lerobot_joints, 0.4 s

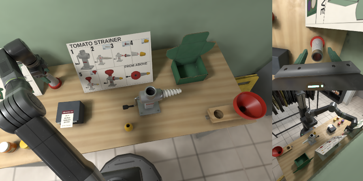R joints -30 64 33 0 83 110, 713 309 103, 0 0 -100, 98 18 0, 71. Torso joints 410. Base. Camera 184 -136 844, 42 -4 -90, -16 -99 -3
{"j1.pos": -30.5, "j2.pos": 64.4, "j3.pos": 32.6, "j4.pos": 0.0, "j5.pos": 82.8, "j6.pos": 110.3, "grip.pos": 64, "t1.pos": 410.2, "forward.pos": 0.0, "left.pos": 0.0, "turn_left.pos": 0.0}

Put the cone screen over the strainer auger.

{"j1.pos": -30.5, "j2.pos": 64.8, "j3.pos": 33.5, "j4.pos": 0.0, "j5.pos": 81.5, "j6.pos": 110.3, "grip.pos": 64, "t1.pos": 410.3, "forward.pos": -0.1, "left.pos": 0.0, "turn_left.pos": 0.0}
